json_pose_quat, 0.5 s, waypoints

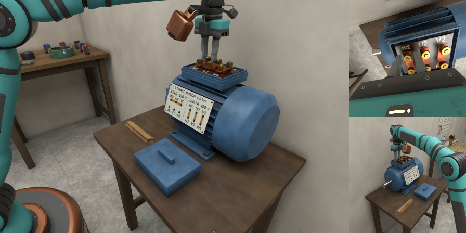R 857 -76 309, 0 0 -100, 20 -98 0, 32. Base. Camera 415 -633 489, 41 75 -52, 88 -48 -1
{"arm": {"position": [0.857, -0.076, 0.309], "rotation": [0.001, -0.995, -0.098, -0.001], "gripper": 0.032}, "base": [0.000, 0.000, 0.000]}

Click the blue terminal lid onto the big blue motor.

{"arm": {"position": [0.830, -0.081, 0.335], "rotation": [-0.003, -0.878, -0.480, 0.001]}}
